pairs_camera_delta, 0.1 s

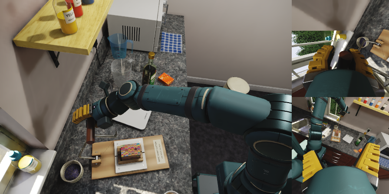R 666 -68 518, -96 24 13, -21 -96 20, 87. L -202 78 561, -84 42 33, 51 43 75, 32. Camera 1773, 7 -58 -81

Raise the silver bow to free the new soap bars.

L: position x=-23 y=+1 z=-4 rotation rx=+0.3 ry=+0.1 rz=+1.3 grip=+29
